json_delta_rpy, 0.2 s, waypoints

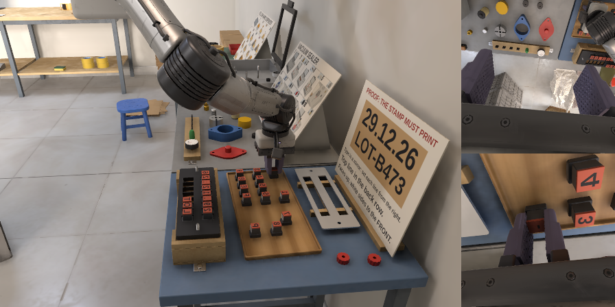R 417 -272 33, 0 0 -100, -100 -10 0, 17. L 444 -63 483, 0 0 -100, 0 -100 0, 94. Base. Camera 274 -1141 546, 3 88 -48, 100 -3 0

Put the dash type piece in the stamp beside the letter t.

{"right": {"position": {"x": -1.0, "y": -0.9, "z": 25.0}, "grip": 0.00}}
